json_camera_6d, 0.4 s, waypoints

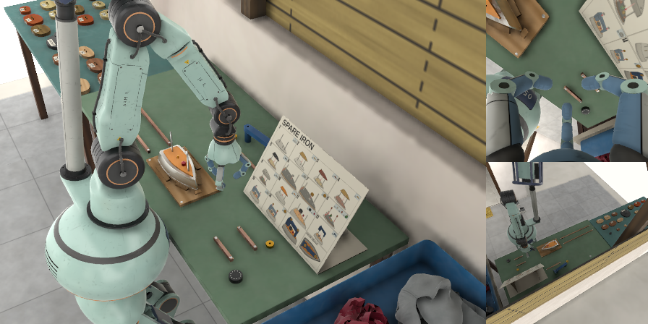R -52 52 1670, -1 77 64, 74 44 -52, 49, tips 0 -32 133, 28 16 133, -28 16 133. Base. Camera 1246, 0 -78 -63
{"arm": {"position": [-0.052, 0.052, 1.670], "rotation": [0.676, -0.468, 0.569, 0.736, 0.438, -0.516], "gripper": 0.049, "thumb": [0.000, -0.032, 0.133], "index": [0.028, 0.016, 0.133], "middle": [-0.028, 0.016, 0.133]}, "base": [0.000, 0.000, 0.000]}

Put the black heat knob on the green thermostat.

{"arm": {"position": [-0.023, 0.175, 1.593], "rotation": [0.524, -0.539, 0.659, 0.852, 0.330, -0.407], "gripper": 0.049, "thumb": [0.000, -0.032, 0.133], "index": [0.028, 0.016, 0.132], "middle": [-0.028, 0.016, 0.132]}, "base": [0.000, 0.000, 0.000]}
